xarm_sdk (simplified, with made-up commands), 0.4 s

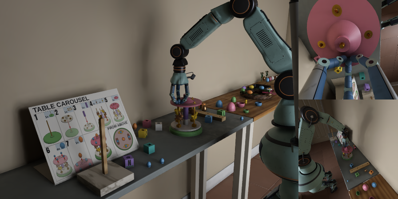R 468 8 976, 0 0 -100, -54 84 0, 11, tips 0 -12 145, 11 7 145, -13 7 145. Base. Camera -99 1247 1354, 50 -83 -26, -86 -51 -2
arm.set_servo_cartesian([468.4, 7.8, 976.2, 180.0, 0.3, -147.4])
arm.set_gripper_position(67)
arm.move_thumb(0.0, -12.5, 144.9)
arm.move_index(11.3, 7.5, 145.2)
arm.move_middle(-12.7, 7.4, 145.2)
base.move(0.0, 0.0, 0.0)

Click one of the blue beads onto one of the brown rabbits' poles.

arm.set_servo_cartesian([467.9, 7.4, 959.5, 179.8, 0.0, -147.4])
arm.set_gripper_position(182)
arm.move_thumb(0.0, 15.9, 125.4)
arm.move_index(-23.5, -14.5, 112.6)
arm.move_middle(23.3, -12.8, 113.2)
